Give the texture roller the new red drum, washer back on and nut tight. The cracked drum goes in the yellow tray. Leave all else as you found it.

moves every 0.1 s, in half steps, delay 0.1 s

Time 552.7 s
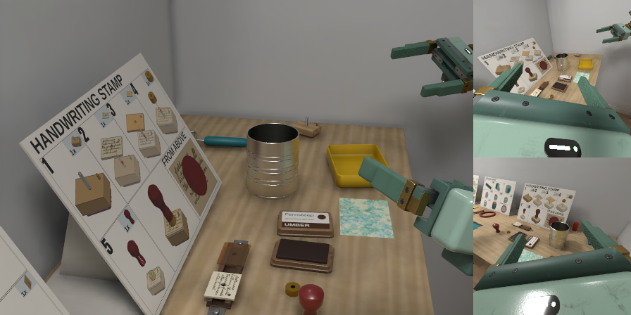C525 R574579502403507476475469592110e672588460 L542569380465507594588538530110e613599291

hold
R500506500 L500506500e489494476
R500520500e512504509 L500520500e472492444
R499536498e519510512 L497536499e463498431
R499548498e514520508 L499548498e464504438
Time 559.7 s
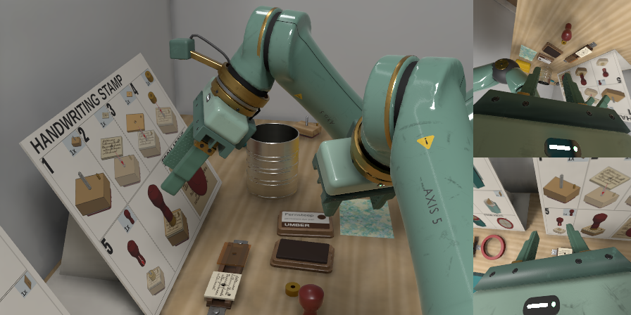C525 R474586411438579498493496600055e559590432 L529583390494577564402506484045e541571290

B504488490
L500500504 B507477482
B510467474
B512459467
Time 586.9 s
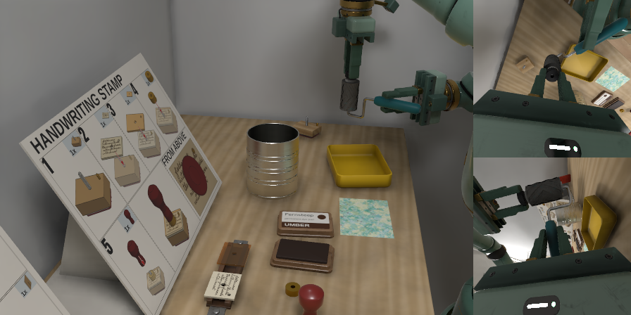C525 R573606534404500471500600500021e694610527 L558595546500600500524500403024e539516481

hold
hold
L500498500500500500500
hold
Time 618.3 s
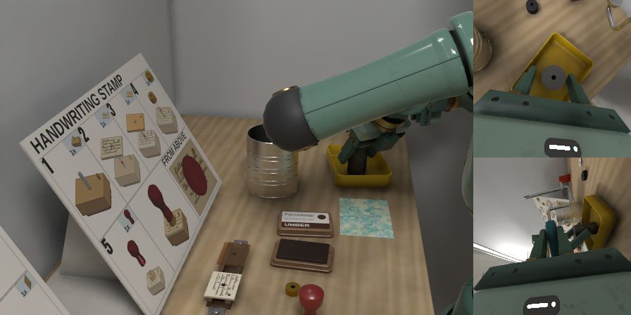C525 R573606534404500471500600500021e695610527 L557627515476583550590500543060e517577439

L490414501500494500500
L473412508500486500500
L446436520501474503500e491456518
L424466531501466503500
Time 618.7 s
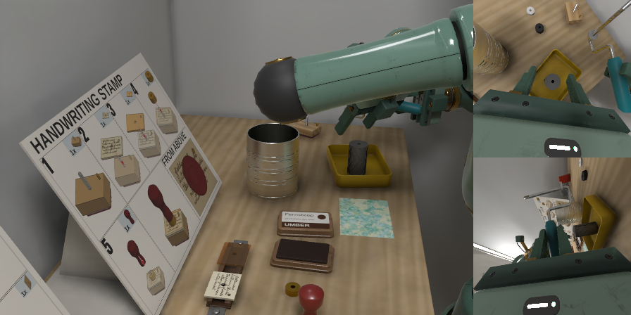C525 R574606534404500471500600500021e695610527 L553610516473583549587500549060e514567442

L414482536502462501500
L414484536502460501500
L416484533501460503500
L414484532502462504500
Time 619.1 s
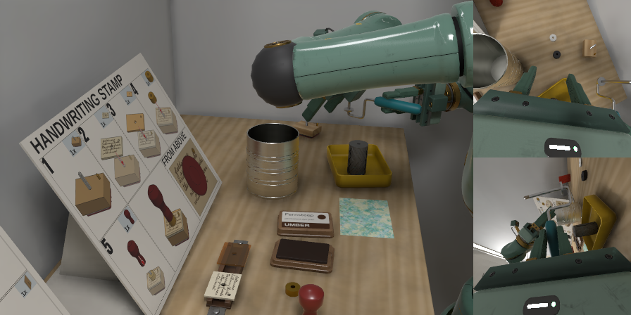C525 R573606534404500471500600500021e695610527 L537607523461583541572500569060e513562445

L415488527502462504500
L414492522502462504500
L412496516502462504500
L412502509501462503500
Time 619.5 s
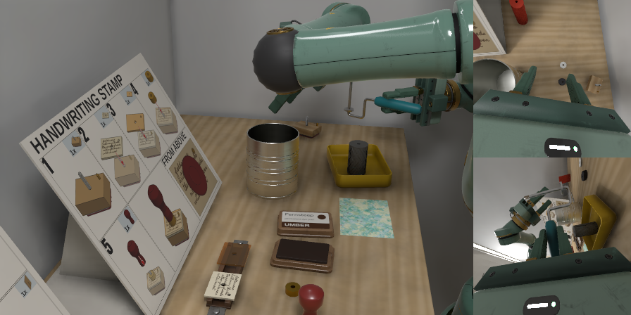C525 R573606534404500471500600500021e695610527 L519604529449581528550501587060e514558449

L411506501501462503500
L411508494502462504500
L411510489502462504500
L408512487502462504500
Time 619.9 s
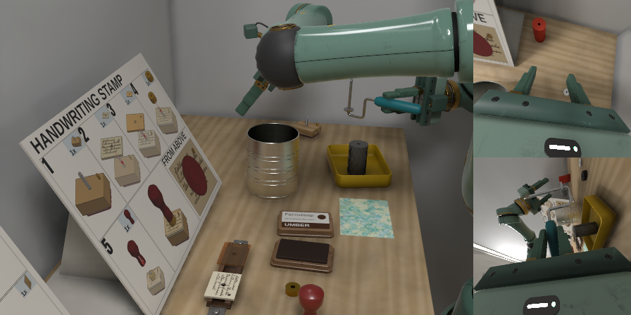C525 R573606534404500471500600500021e695610527 L497606530442580511519501598060e515558453

L402514485502466504500
L400516484502472501500
L407514484502484501500
L422510487
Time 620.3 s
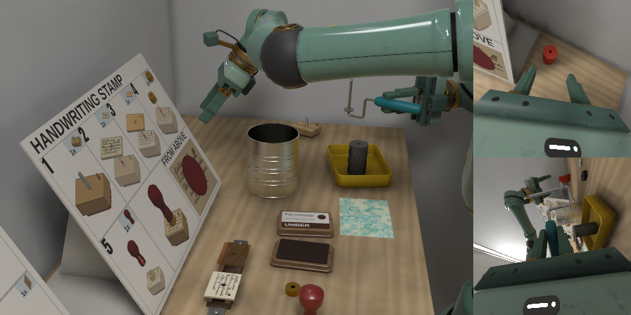C525 R573606534404500471500600500021e695610527 L476609527440580497496500600060e517558457

L445506490501500503500
L464504493
L482502498
L494500498
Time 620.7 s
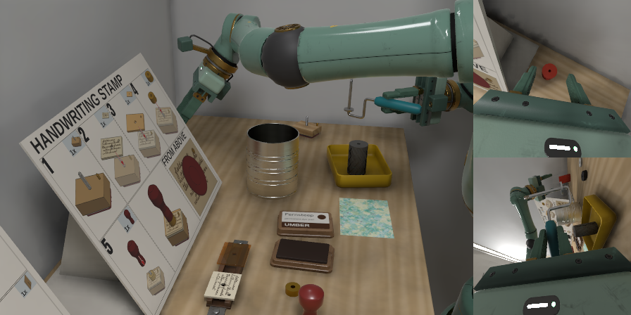C525 R573606534404500471500600500021e695610527 L465610526440580497495500600060e517559458

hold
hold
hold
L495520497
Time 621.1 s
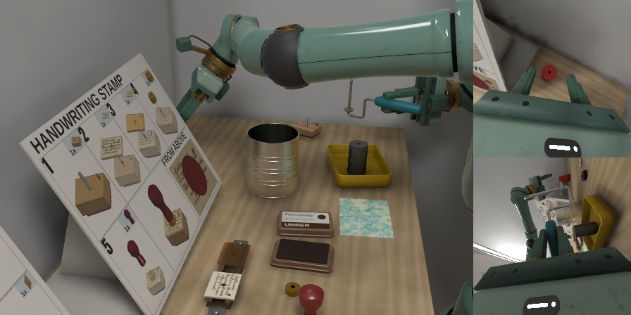C525 R573606534404500471500600500021e695610527 L465611526439579497495500600060e517559458

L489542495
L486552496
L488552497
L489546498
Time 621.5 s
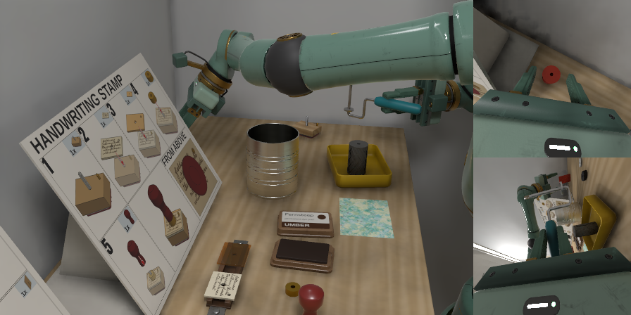C525 R573606534404500471500600500021e695610527 L462620525439579497495500600060e518562459

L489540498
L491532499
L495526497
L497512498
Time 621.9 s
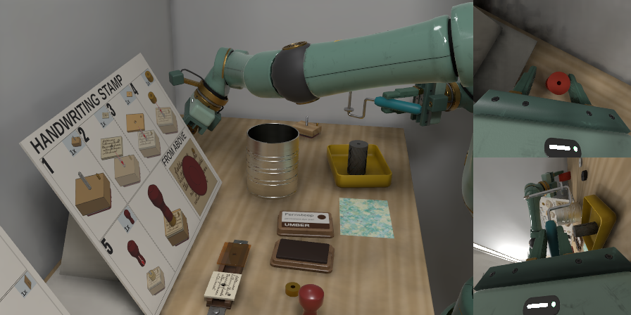C525 R574606534404500471500600500021e695610527 L460628525439579497495500600060e521566462

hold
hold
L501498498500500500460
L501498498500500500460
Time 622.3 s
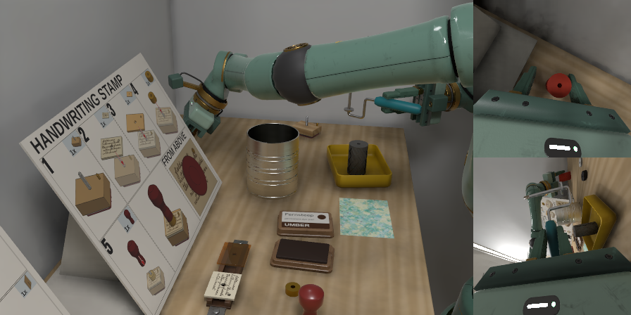C525 R573606534404500471500600500021e695610527 L460629525439579497495500600060e522567462

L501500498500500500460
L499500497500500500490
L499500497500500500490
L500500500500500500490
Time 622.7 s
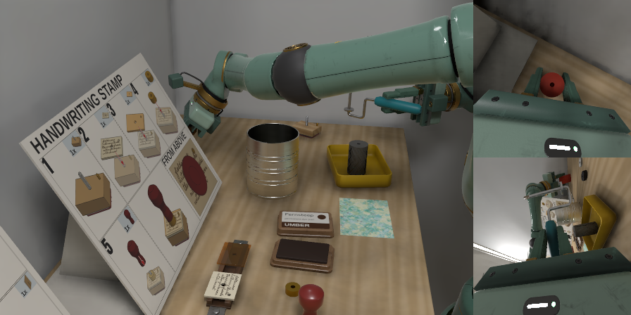C525 R574606534404500471500600500021e695610527 L460629525439579498495499600037e521567462

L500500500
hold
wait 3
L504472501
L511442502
